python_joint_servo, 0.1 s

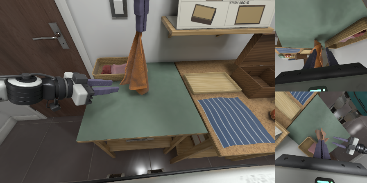R joints 130 3 -110 48 -49 105 7, 509 -49 1155, -1 0 -100, -60 80 1, 2. L joints 126 52 -145 130 9 -11 -90, 466 76 939, 49 -68 -54, 81 59 0, 40. Torso joints 309. Base. Head -5 50. Camera 147 -7 1273, 64 -6 -77, -9 -100 0
right.servo_j([2.262, 0.046, -1.918, 0.842, -0.854, 1.833, 0.121])
right.gripper.move(0.002)
left.servo_j([2.207, 0.903, -2.527, 2.271, 0.155, -0.194, -1.566])
left.gripper.move(0.040)
torso.move(0.309)
base.move(0.000, 0.000, 0.000)
head.move(-0.088, 0.874)

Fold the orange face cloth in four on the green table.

right.servo_j([2.261, 0.047, -1.918, 0.843, -0.854, 1.830, 0.124])
right.gripper.move(0.000)
left.servo_j([2.205, 0.818, -2.503, 2.275, 0.209, -0.265, -1.534])
torso.move(0.310)
